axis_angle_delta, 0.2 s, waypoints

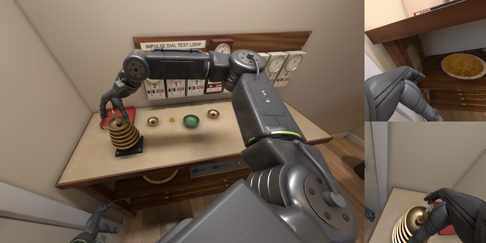R 510 -23 1025, -20 24 -95, 76 65 0, 81, tips 12 -9 104, 20 85 106, 5 85 106, -8 35 48, -19 35 44. L 336 139 705, 1 -43 -90, -100 -5 1, 81, tips 13 10 103, 18 -89 104, 3 -89 105, -11 -90 102, -24 -88 86. Base. Head -33 44. Camera 121 -45 1312, 60 -40 -70, -55 -83 0

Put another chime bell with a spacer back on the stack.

right position: -0.1 -0.3 5.5; rotation: -0.09 0.06 -0.99 0.5; thumb: 0.0 0.1 0.0; index: 0.0 0.1 -0.1; middle: 0.0 0.2 0.0; ring: 0.0 -0.1 0.5; little: 0.1 -0.2 0.4
left position: 0.0 0.0 0.0
base: 0.0 0.0 0.0
